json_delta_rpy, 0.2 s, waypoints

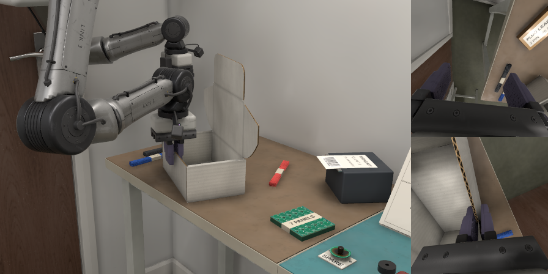R 213 -223 67, -1 0 -100, -94 33 1, 10. L 440 88 145, 0 0 -100, 0 -100 0, 94. Base. Camera -382 -1101 480, 58 74 -32, 79 -62 0

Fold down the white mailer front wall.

{"right": {"position": {"x": 0.0, "y": -0.1, "z": 0.0}, "rotation": {"roll": 0.1, "pitch": 0.0, "yaw": 0.0}, "grip": 0.32}, "left": {"position": {"x": 0.0, "y": 0.0, "z": 0.1}}}
